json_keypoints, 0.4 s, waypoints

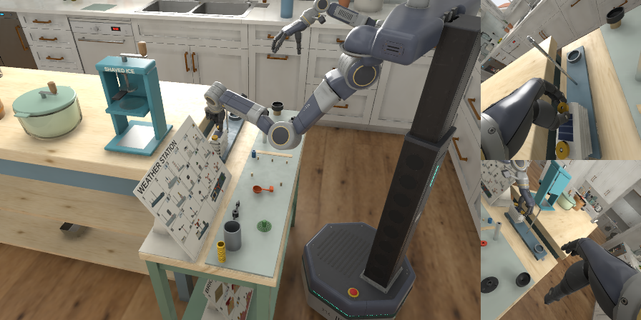R 584 -116 1118, 10 14 -98, 57 80 17, 96, tips 15 -12 123, 21 106 124, 4 106 125, -13 107 122, -28 104 102. L 589 318 917, 0 0 -100, -80 60 0, 17, tips 17 -31 124, 24 -63 125, 6 -63 125, -9 -41 57, -22 -41 51. Base. Camera -356 1167 1705, 56 -57 -61, -73 -69 -2
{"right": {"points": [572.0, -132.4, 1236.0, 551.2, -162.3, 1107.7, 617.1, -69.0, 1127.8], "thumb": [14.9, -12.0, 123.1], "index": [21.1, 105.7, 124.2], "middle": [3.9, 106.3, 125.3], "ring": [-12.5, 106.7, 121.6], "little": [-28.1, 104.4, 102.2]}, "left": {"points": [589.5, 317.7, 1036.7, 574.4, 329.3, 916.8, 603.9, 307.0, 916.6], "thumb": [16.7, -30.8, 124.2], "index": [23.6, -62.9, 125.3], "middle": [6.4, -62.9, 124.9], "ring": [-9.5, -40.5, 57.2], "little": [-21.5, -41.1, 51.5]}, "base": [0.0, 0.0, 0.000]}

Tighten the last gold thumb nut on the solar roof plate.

{"right": {"points": [572.4, -132.4, 1235.7, 551.6, -162.3, 1107.5, 617.5, -69.0, 1127.5]}, "left": {"points": [589.3, 317.4, 1037.9, 583.0, 326.6, 917.9, 596.9, 308.8, 917.9], "thumb": [16.8, -48.6, 118.2], "index": [22.0, -53.8, 122.3], "middle": [6.3, -55.4, 122.1], "ring": [-10.1, -43.0, 55.7], "little": [-21.2, -41.1, 51.2]}}
